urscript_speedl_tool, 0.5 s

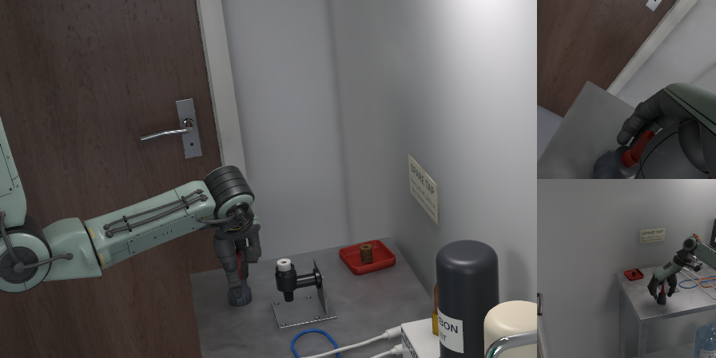R -156 775 1379, -1 100 0, 0 0 100, 46, tips 19 24 148, 30 89 150, 8 89 150, -13 48 80. Camera 821, -5 39 92, 99 12 0

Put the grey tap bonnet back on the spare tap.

speedl(in_tool([0.000, 0.000, 0.000, 0.00, 0.00, 0.00]), a=5)
rq_move(182)
set_thumb([0.000, 0.015, 0.000])
set_index([0.000, -0.015, 0.000])
set_middle([0.000, -0.017, 0.000])
set_ring([0.000, 0.000, 0.000])
